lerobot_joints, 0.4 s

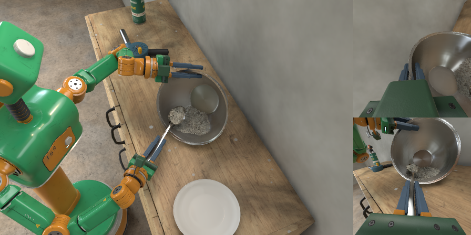R joints 52 9 -52 83 -79 45 -36, 390 175 58, 2 99 -15, 97 -6 -25, 11. L joints 65 80 -30 132 34 -89 4, 440 371 224, 87 46 -17, 13 -55 -83, 16. Torso joints 604. Camera 649 -280 878, -24 55 -80, 92 40 0
{"right_j1.pos": 52.3, "right_j2.pos": 8.9, "right_j3.pos": -51.9, "right_j4.pos": 83.1, "right_j5.pos": -79.1, "right_j6.pos": 44.7, "right_j7.pos": -36.0, "right_grip.pos": 14, "left_j1.pos": 65.1, "left_j2.pos": 80.0, "left_j3.pos": -29.7, "left_j4.pos": 132.0, "left_j5.pos": 34.0, "left_j6.pos": -88.6, "left_j7.pos": 3.5, "left_grip.pos": 20, "t1.pos": 603.9}

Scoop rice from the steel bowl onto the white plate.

{"right_j1.pos": 57.7, "right_j2.pos": 8.4, "right_j3.pos": -49.8, "right_j4.pos": 76.8, "right_j5.pos": -79.7, "right_j6.pos": 47.7, "right_j7.pos": -47.8, "right_grip.pos": 10, "left_j1.pos": 65.1, "left_j2.pos": 80.1, "left_j3.pos": -29.6, "left_j4.pos": 132.2, "left_j5.pos": 34.0, "left_j6.pos": -88.6, "left_j7.pos": 3.7, "left_grip.pos": 0, "t1.pos": 604.1}
